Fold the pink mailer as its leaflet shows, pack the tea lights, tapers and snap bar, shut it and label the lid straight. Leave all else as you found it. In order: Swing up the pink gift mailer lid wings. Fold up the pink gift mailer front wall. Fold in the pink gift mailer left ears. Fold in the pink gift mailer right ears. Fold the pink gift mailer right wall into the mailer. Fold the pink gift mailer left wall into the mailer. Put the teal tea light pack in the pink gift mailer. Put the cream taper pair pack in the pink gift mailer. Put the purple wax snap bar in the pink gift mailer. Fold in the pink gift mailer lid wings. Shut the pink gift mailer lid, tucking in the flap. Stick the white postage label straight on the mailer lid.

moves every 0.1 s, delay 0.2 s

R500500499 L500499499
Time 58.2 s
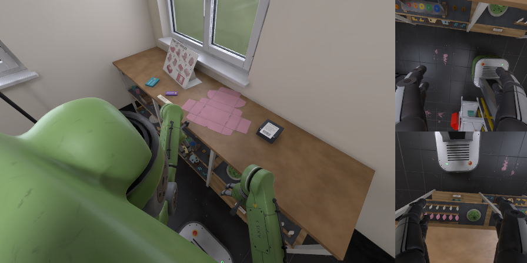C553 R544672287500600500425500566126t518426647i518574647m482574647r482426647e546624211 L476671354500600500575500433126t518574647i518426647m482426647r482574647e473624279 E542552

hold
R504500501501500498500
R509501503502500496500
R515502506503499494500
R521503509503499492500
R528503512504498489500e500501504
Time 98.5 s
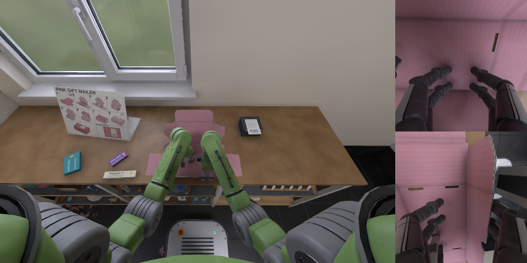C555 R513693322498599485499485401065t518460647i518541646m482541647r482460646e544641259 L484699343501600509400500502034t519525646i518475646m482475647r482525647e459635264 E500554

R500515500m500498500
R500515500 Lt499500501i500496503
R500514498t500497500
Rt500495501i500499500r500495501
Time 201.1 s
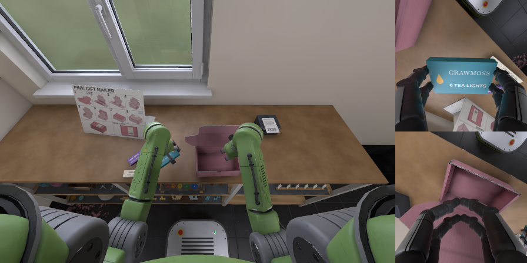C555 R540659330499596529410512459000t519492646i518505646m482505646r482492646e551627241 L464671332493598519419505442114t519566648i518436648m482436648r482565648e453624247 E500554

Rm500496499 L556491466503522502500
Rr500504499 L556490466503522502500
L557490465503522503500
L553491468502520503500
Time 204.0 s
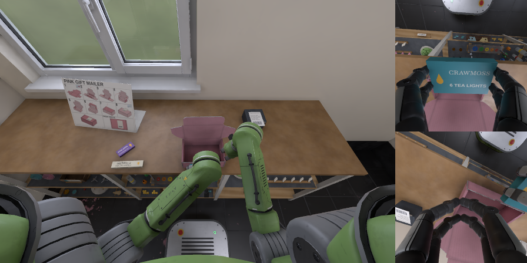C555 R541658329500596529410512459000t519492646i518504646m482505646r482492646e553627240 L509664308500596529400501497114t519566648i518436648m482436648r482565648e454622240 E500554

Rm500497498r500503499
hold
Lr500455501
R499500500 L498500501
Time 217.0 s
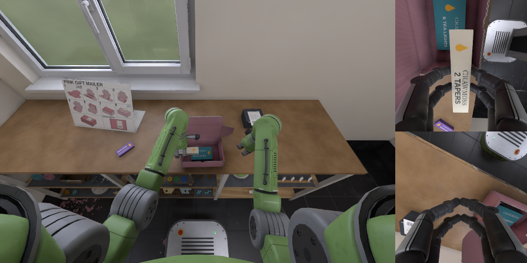C555 R561665338500598520410509457000t519492646i518504646m482505646r482492646e552628253 L484672340499600500503500400029t518522646i518477646m482478646r482522646e460614267 E500554

L537500502
hold
L501499499
hold
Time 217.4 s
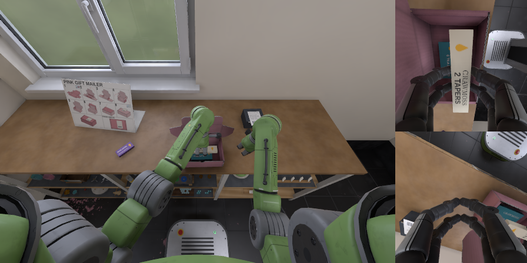C555 R561665338500598520410509457000t519492646i518504646m482505646r482492646e552628253 L506673342499600499502499400029t518522646i518477646m482478646r482522646e469611275 E500554

Ri500497499 L499500501
L499507509
L499515517
Rm500497498r500503498 L499522514
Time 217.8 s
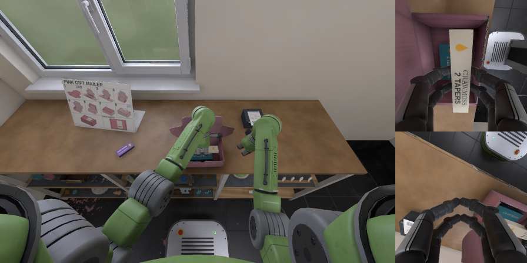C555 R561665338500598520410509457000t519492646i518504646m482505646r482492646e552628253 L507673343500600500502500400029t518522646i518477646m482478646r482522646e470611275 E500554

L499527506
L499530500
L499529498501500499500
L499523498
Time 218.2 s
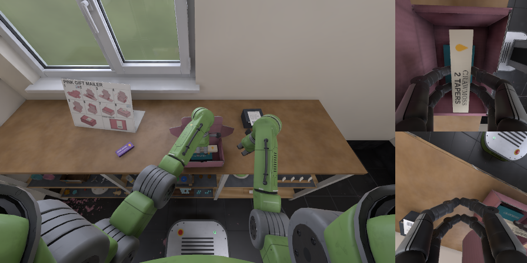C555 R561665338500598520410509457000t519492646i518505646m482505646r482492645e552628253 L506681347500600499502499400029t518522646i518477646m482478646r482522646e471613279 E500554

L499516499
L500508500
hold
hold
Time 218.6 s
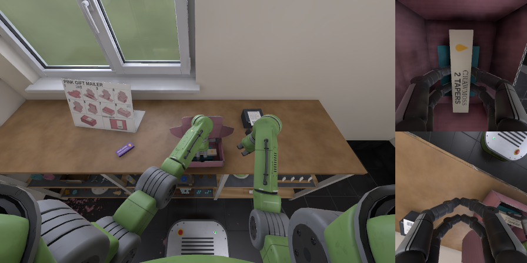C555 R561665338500598520410509457000t519492646i518505646m482505645r482492645e552628253 L507692348501600499502499400029t518522646i518477646m482478646r482522646e471617280 E500554

hold
Lt500487496i500519494m500519494r500481494
Ri500496498 L499501498500500500500t500501500i500501500m500501500r500499500
Rt500503499 Li500499500m500499500r500501500
Lt500501500i500499500m500499500r500501500
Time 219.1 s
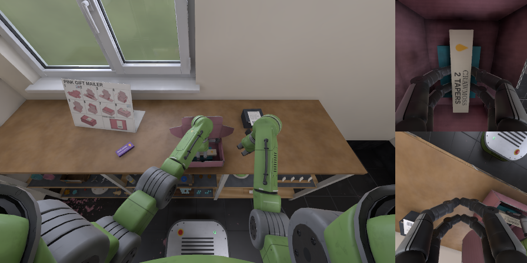C555 R561665338500598520410509457000t519492646i518505646m482505645r482492645e552628253 L507692348501600500502500400030t519522646i518477646m482477646r482523646e471617280 E500554

Rr500503499 Lt500501500i500499500m500499500r500501500
L499501499t500502500i500498500m500498500r500502500
Lt500506500i500494500m500494500r500506500
Lt500507500i500493500m500493500r500507500
Rt500502499 Lt500507500i500492501m500492501r500508501
Lm500494501r500506501
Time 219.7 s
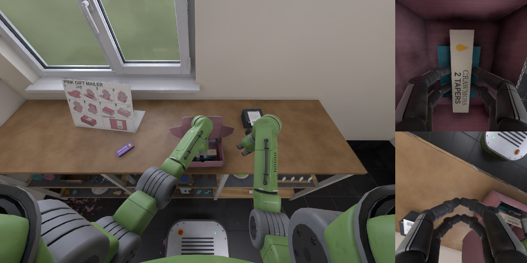C555 R561665338500598520410509457000t519492646i518505646m482505645r482492645e552628253 L507692348501600500502500400037t518527646i518473646m482474646r482526646e471617280 E500554

Lt500499500i500495501m500495501r500505501
hold
hold
Li500498500
L499498498i500499500r500502501
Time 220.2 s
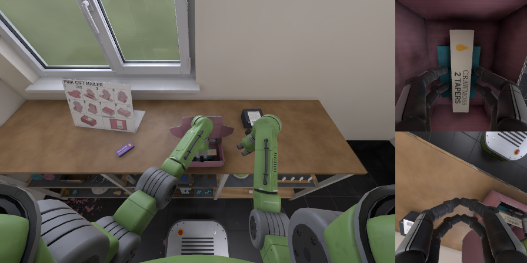C555 R561665338500598520410509457000t519492646i518505646m482505645r482492645e552628253 L507692348501600500502500400049t518531646i518467647m482467647r482533646e471617280 E500554

L499491498m500499501r500501501
Ri500497499 L500481499i500502500m500501500r500499500
L500473500i500503500m500503500r500497500
L499477499
Rm500496499 L499487499r500498500
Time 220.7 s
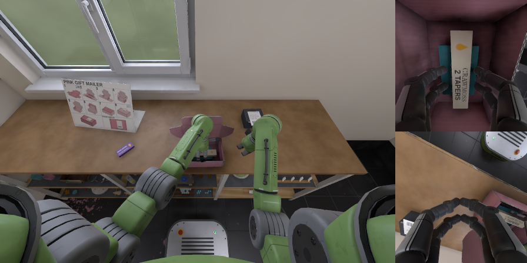C555 R561665338500598520410509457000t519492646i518505646m482505645r482492645e552628253 L507688347501600500502500400049t518531646i518466647m482466647r482534647e471616279 E500554

hold
hold
hold
L496486485500506501500t500506500i500495500m500495500r500505500
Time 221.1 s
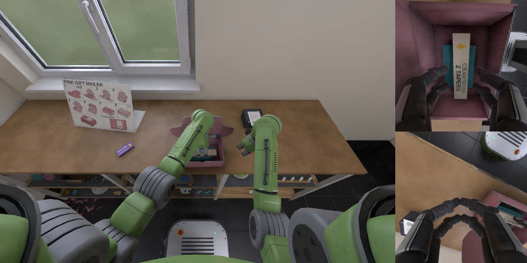C555 R561665338500598520410509457000t519492646i518505646m482505646r482492645e552628253 L507682348501600500502500400047t518531646i518468647m482468647r482532647e471614279 E500554

L491475469501513501500t500511500i500489500m500489500r500511500
L482481454502521502500t500516500i500484500m500485500r500516500
Ri500496498 L473494449501525502500t500517500i500482500m500483500r500517500
L459494462500525503500t500517500i500482499m500482499r500518499
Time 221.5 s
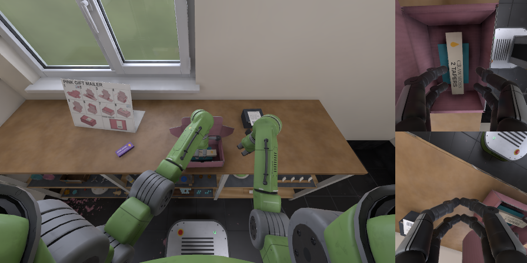C555 R561665338500598519410509457000t519492646i518505646m482505646r482492646e552628252 L505677342500600501494501400057t519537647i518464647m482464647r482536647e468613273 E500554

L448486482500522502500t500516500i500482499m500482499r500518499
L443479499499518502500t500517500i500482500m500482500r500518500
L442476508499514502500t500514500i500484500m500484500r500516500
L443476514500512503500
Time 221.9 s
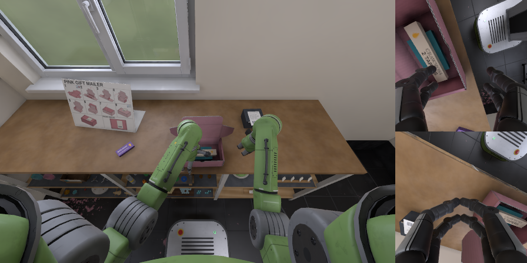C555 R561665339500598520410509457000t519492646i518505646m482505646r482492646e552628254 L490673328498600504461503408101t519559647i518442647m482442647r482558647e458616257 E500554

L442479516500511503500t500504500
L443485522500511502500
L444493528500510502500
L447501535500508502500
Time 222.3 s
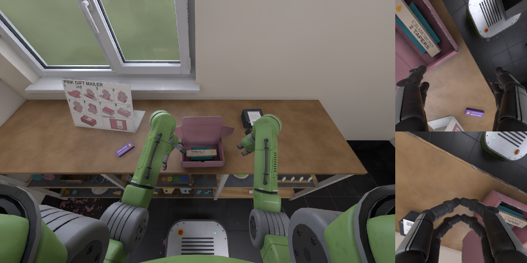C555 R561665338500598520410509457000t519492646i518504646m482505646r482492646e552628253 L466664333497600504445502417126t519573647i518426646m482426647r482574647e454613255 E500554

L449506539501507502500
L449509538501507502500
L448511533501506502500
L444513524501504502500
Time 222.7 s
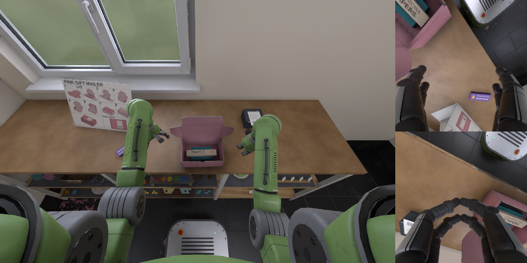C555 R561665338500598520410509457000t519492646i518504646m482505646r482492646e552628253 L445663347496600504435501424126t519574647i518426647m482426647r482574647e451614268 E500554

L440515515502503501500
L438516506502501501500
L438517500
L439517497
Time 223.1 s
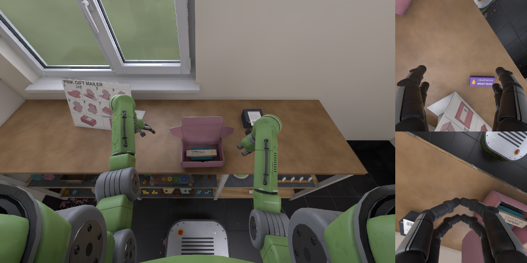C555 R561665338500598520410509457000t519492646i518504646m482505646r482492646e552628253 L422669357496600504430500429126t519574647i518426647m482426647r482574647e443614280 E500554

L443517497
Ri500497499 L463510498
L485503498
hold
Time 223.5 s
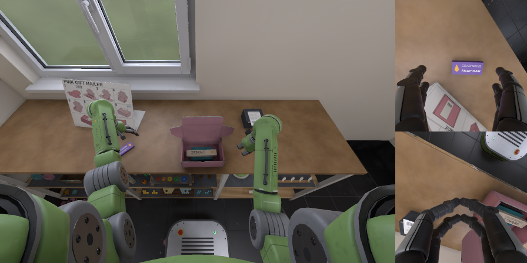C555 R561665338500598520410509457000t519492646i518504646m482505646r482492646e552628253 L398676358496600505430500429126t519574647i518426647m482426647r482574647e433615284 E500554

hold
L501499499
hold
hold
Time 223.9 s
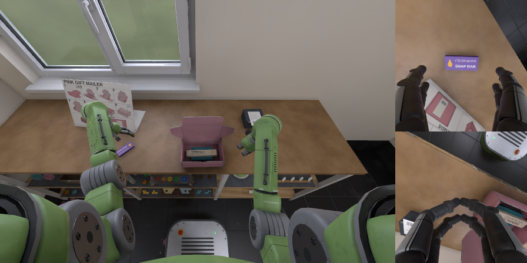C555 R561665338500598520410509457000t519492646i518505646m482505646r482492646e552628253 L394677357495600505430500429126t519574647i518426647m482426647r482574647e431616285 E500554

L501500499
hold
hold
hold
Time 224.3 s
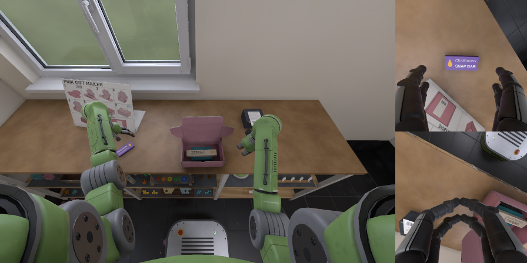C555 R561665338500598520410509457000t519492646i518505646m482505646r482492646e552628253 L394677357495600505430500429126t519574647i518426647m482426647r482574647e431616285 E500554

L500510499500501500500
L500521500
Ri500496498 L500527500500501500500
L500526500
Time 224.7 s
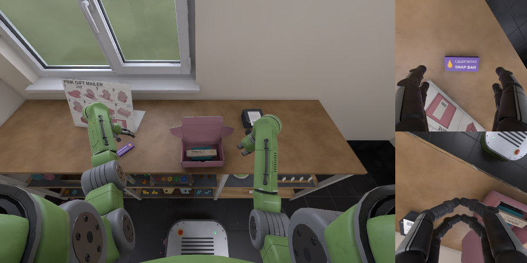C555 R561665338500598520410509457000t519492646i518505646m482505646r482492646e552628253 L394680357495600505429500429126t519574647i518426647m482426647r482574647e431616285 E500554

L500527499
L500525499
L501521498
L501515499
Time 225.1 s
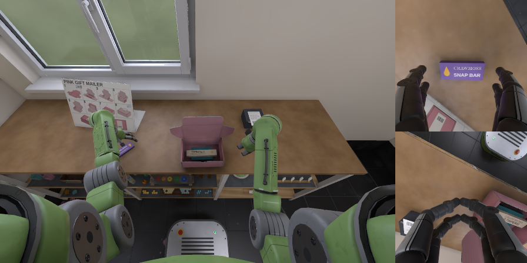C555 R561665338500598520410509457000t519492646i518504646m482505646r482492646e552628253 L394692358495600505429500430126t519574647i518426647m482426647r482574647e431619286 E500554

L500508499
hold
hold
L501500499i500501500
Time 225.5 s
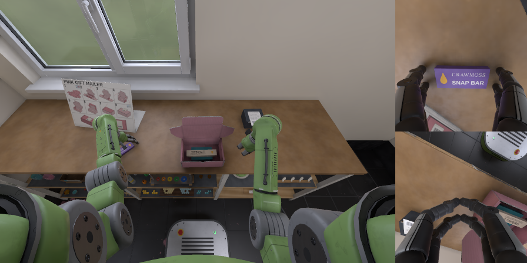C555 R561665338500598520410509457000t519492646i518504646m482505646r482492646e552628253 L394697358495600505429500430126t519574647i518425646m482426647r482574647e430621286 E500554

Lt500497500i500504500m500503500r500497500
Lt500492500i500509500m500508500r500491500
Lt500488500i500513500m500511499r500489499
Lt500488500i500513500m500511499r500490499
Lt500490500i500513500m500511499r500490499
Lt500492500i500514500m500512500r500488500
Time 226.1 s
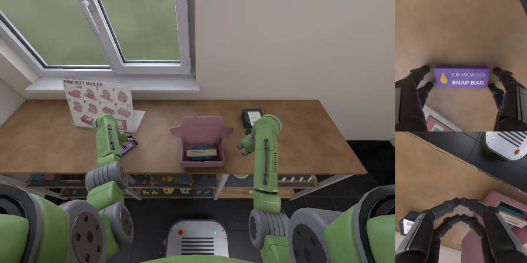C555 R561665338500598520410509457000t519492646i518504646m482505646r482492646e552628253 L394697358495600505429500430115t519566646i518435646m482437647r482563647e430621286 E500554

Lt500493500i500507500m500506500r500495500
Lt500493501i500508501m500501501r500500501
Lt500492500i500502501
Ri500497499 Lt500497501i500512501m500512501r500488501
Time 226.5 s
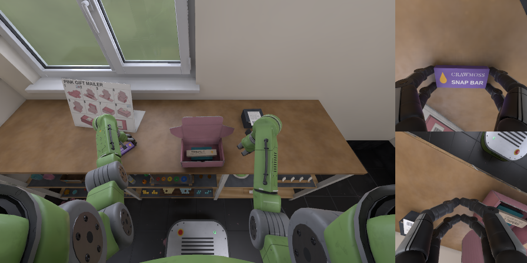C555 R561665338500598520410509457000t519492646i518504646m482505646r482492646e552628253 L394697358495600505429500430098t519558646i518444645m482444646r482557646e430621286 E500554

Lt500487502i500529500m500529499r500472500
Lt500476500i500544495m500544494r500458495
Lt500472500i500546494m500545493r500454494
Lt500472499i500544493
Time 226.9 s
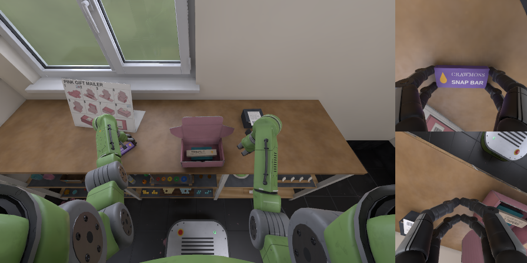C555 R561665338500598520410509457000t519492646i518505646m482505646r482492646e552628253 L394697358495600505429500430095t519557647i518446646m482446647r482556647e430621286 E500554

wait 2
L504477499500502500500
L510454499500503500500
L519441499500505501500
L529443496500507500500
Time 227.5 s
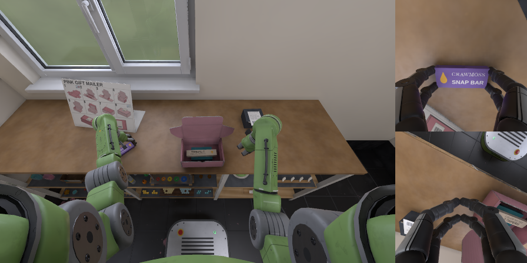C555 R561665338500598520410509457000t519492646i518505646m482505646r482492646e552628253 L394695358495600505428500430093t519556647i518447646m482447647r482556647e431621286 E500554

L534444495500509500500
L535446494499509499500
L536447494499509499500
Ri500496498 L537450494499509499500
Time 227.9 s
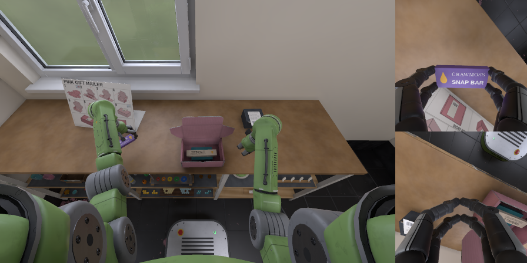C555 R561665338500598520410509457000t519492646i518505646m482505646r482492646e552628253 L404671357495600507422500437093t519556647i518447646m482447647r482556647e436616281 E500554

L543456493499510499500
Rt500503499 L550464492498510499500
L556476491498510499500
L560487491499510499500
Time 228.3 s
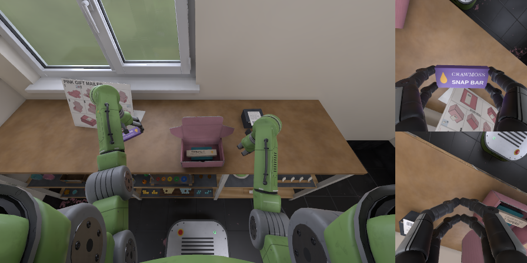C555 R561665338500598520410509457000t519492646i518505646m482505646r482492646e552628253 L420652354496600507415500448093t519556647i518447646m482447647r482556647e442608278 E500554

L562494490499510499500
L563497490500509499500
Rt500502499 L562499490500509499500
L562501490499509499500
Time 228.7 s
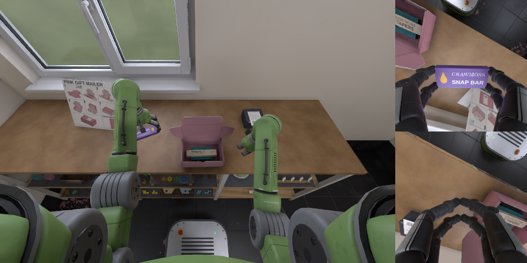C555 R561665338500598520410509457000t519492646i518505646m482505646r482492646e552628253 L444645351497600507408500460093t519556647i518447646m482447647r482556647e450604273 E500554

L562504490499510499500
L561510490500510499500
L557520490500510499500
L553529491500509499500
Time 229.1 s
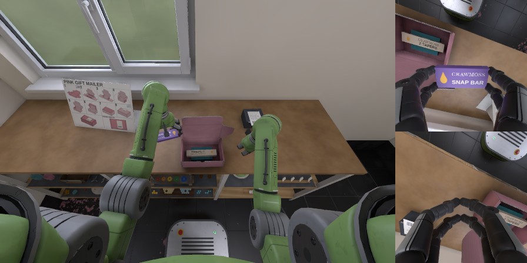C555 R561665338500598520410509457000t519492646i518505646m482505646r482492646e552628253 L469646347498600507404500473093t519556647i518447646m482447647r482556647e457605270 E500554

L549536492500509499500
L546539492501509499500
L545542492501509499500
L542539493501509499500
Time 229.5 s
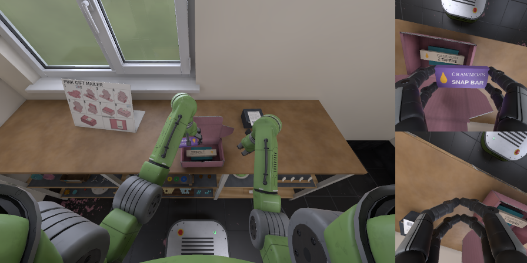C555 R561665338500598520410509457000t519492646i518505646m482505646r482492646e552628253 L491657344499600506401500486093t519556647i518447646m482447647r482556647e463609270 E500554

L527525495501506499500
hold
Ri500497499
hold
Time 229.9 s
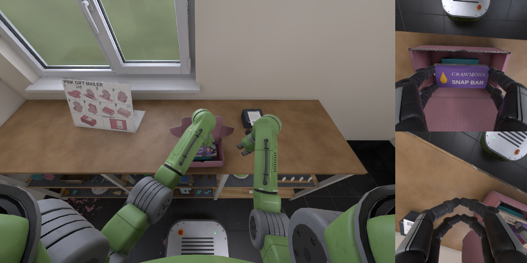C555 R561665338500598520410509457000t519492646i518505646m482505646r482492646e552628253 L507672341499600507400499497093t519556647i518447646m482447647r482556647e468615271 E500554

hold
hold
hold
L499499499
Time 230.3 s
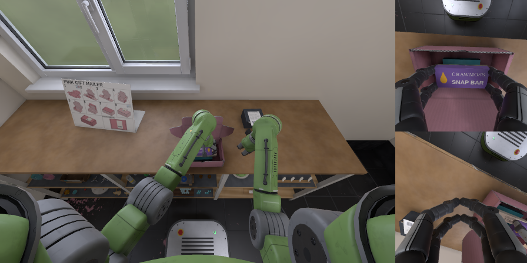C555 R561665338500598520410509457000t519492646i518505646m482505646r482492646e552628253 L508672342500600507400500497093t519556647i518447646m482447647r482556647e468615271 E500554

hold
hold
hold
L499505507
L499511515
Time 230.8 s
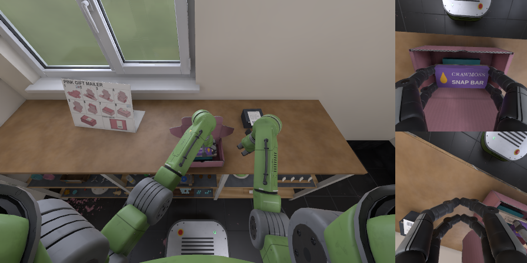C555 R561665338500598520410509457000t519492646i518505646m482505646r482492646e552628253 L507672342500600507400500497093t519556647i518447646m482447647r482556647e468615270 E500554

L499517513
Ri500496498 L499521507
L499524502t500473499r500453493
L499523499
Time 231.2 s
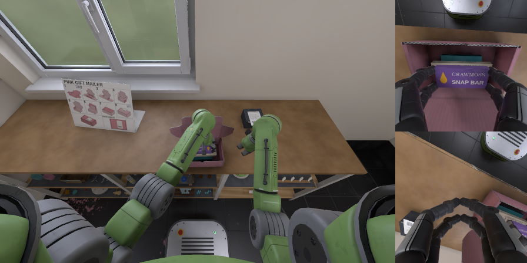C555 R561665338500598520410509457000t519492646i518505646m482505646r482492646e552628253 L507677346500600507400500497093t519556647i518447646m482447647r482556647e470616274 E500554

L500519498
L500514498
L500508500
hold
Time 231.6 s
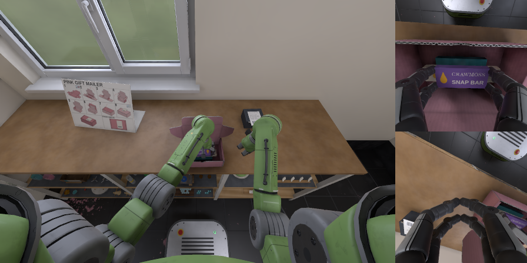C555 R561665338500598520410509457000t519492646i518505646m482505646r482492646e552628253 L507686346500600507400500497093t519556647i518447646m482447647r482556647e470620274 E500554

L499502499
hold
Lt500480500i500533497m500534497r500464497
Lt500493501i500512501m500512501r500488501
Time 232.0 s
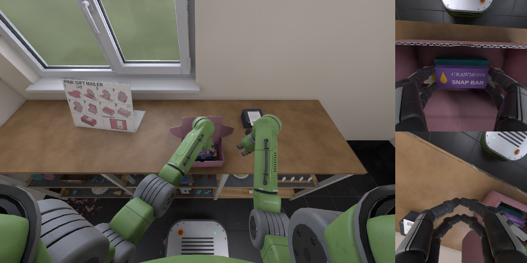C555 R561665338500598520410509457000t519492646i518505646m482505646r482492646e552628253 L507688347500600507400500497093t519556647i518447646m482447647r482556647e470620275 E500554

Lt500501500i500499500m500499500r500501500
Lt500501500i500499500m500499500r500501500
Lt500501500i500498500m500498500r500501500
Lt500502500i500498500m500498500r500501500
Lt500505500i500493500m500494500r500505500
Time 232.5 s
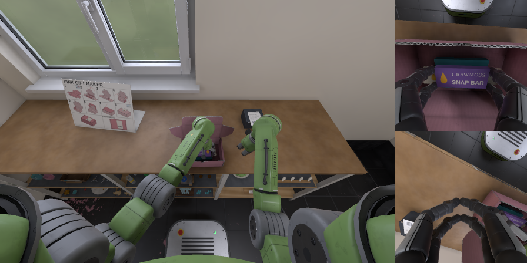C555 R561665338500598520410509457000t519492646i518505646m482505646r482492646e552628253 L507688347500600507400500497098t519559647i518444646m482444646r482559646e470620275 E500554

Lt500505500i500492500m500494500r500506500
Lt500504500i500492500r500504500
Li500495500r500499500
Lr500498500
Li500499501
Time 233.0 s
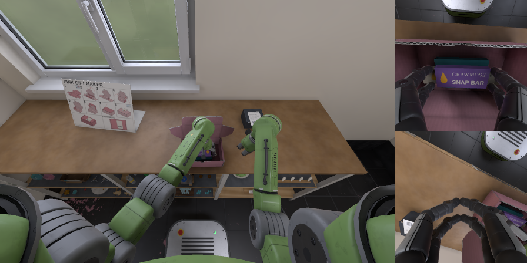C555 R561665338500598520410509457000t519492646i518505646m482505646r482492646e552628253 L507688347500600507400500497110t518563647i518437646m482438647r482564647e470620275 E500554

Ri500497499 Li500500501
Lt500499500i500501501
L499500498t500496500i500505501m500505501r500495501
L499494498t500491501i500513502m500512502r500487502
L499486499t500486502i500521503m500520502r500480502
L499477499t500502500i500499499m500495499r500505499
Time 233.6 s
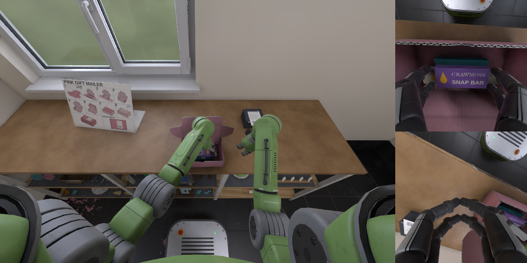C555 R561665338500598520410509457000t519492646i518505646m482505646r482492646e552628253 L507688347500600507400500497113t518564647i518435647m482439647r482561647e470620275 E500554

L499474499t500506499i500493498m500492499r500508499
L500481499t500506498i500492497m500492498r500508498
Lt500502499i500496499m500496499r500503499
Li500499500m500500499
